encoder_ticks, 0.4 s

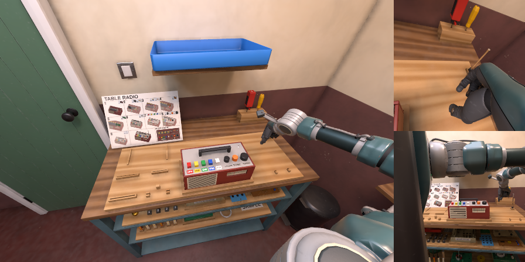R joints 87 105 -99 103 58 -51 72, 409 -588 147, 17 12 -98, 56 -83 0, 15, tips 15 26 125, 15 68 126, 6 44 74, -10 40 66, -21 39 60. Torso joints 723. Base. Head -31 40. Camera 124 -50 634, 66 -39 -64, -51 -86 0
3034,3239,926,3220,2702,1469,2870,15,15,26,125,15,68,126,6,44,74,-10,40,66,-21,39,60,723,0,0,2048,1701,2501

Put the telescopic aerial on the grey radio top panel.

2996,3133,885,2983,2650,1520,3175,15,15,26,125,15,68,126,6,44,75,-10,40,66,-21,39,60,721,0,0,2048,1701,2501
